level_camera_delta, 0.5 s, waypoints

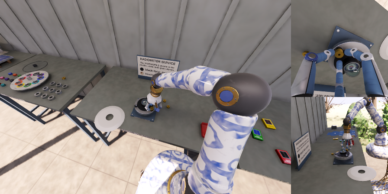R 45 577 424, -8 99 8, -92 -10 38, 31, tips 0 -23 147, 21 12 146, -21 12 146. Base. Head 17 48. Camera 672, 0 74 67, 100 0 0

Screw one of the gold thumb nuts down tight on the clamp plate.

R501505499511364489501t500500500i501501501m500500500 B500500500 E499500
